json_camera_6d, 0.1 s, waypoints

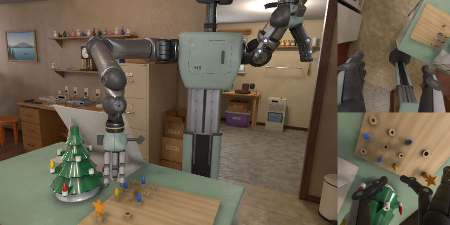R -180 204 804, -2 99 17, 18 17 -97, 27, tips 0 -23 145, 23 103 129, 0 22 147, -23 102 129. L 354 -177 742, -2 98 20, -100 -4 9, 126, tips 0 76 145, 23 -74 147, 0 -74 147, -23 -74 147. Base. Camera 471, 2 -98 -20
{"right": {"position": [-0.180, 0.204, 0.804], "rotation": [0.984, -0.006, 0.178, 0.177, 0.168, -0.970], "gripper": 0.027, "thumb": [0.000, -0.023, 0.145], "index": [0.023, 0.103, 0.129], "middle": [0.000, 0.022, 0.147], "ring": [-0.023, 0.102, 0.129]}, "left": {"position": [0.354, -0.177, 0.742], "rotation": [-0.094, 0.201, -0.975, -0.995, -0.042, 0.087], "gripper": 0.126, "thumb": [0.000, 0.076, 0.145], "index": [0.023, -0.074, 0.147], "middle": [0.000, -0.074, 0.147], "ring": [-0.023, -0.074, 0.147]}, "base": [0.000, 0.000, 0.000]}

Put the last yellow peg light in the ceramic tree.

{"right": {"position": [-0.175, 0.228, 0.804], "rotation": [0.993, 0.005, 0.119, 0.116, 0.161, -0.980], "gripper": 0.029, "thumb": [0.000, -0.023, 0.145], "index": [0.023, 0.103, 0.129], "middle": [0.000, 0.022, 0.146], "ring": [-0.023, 0.103, 0.129]}, "left": {"position": [0.353, -0.177, 0.743], "rotation": [-0.095, 0.201, -0.975, -0.995, -0.043, 0.088], "gripper": 0.126, "thumb": [0.000, 0.076, 0.145], "index": [0.023, -0.074, 0.147], "middle": [0.000, -0.074, 0.147], "ring": [-0.023, -0.074, 0.147]}, "base": [0.000, 0.000, 0.001]}
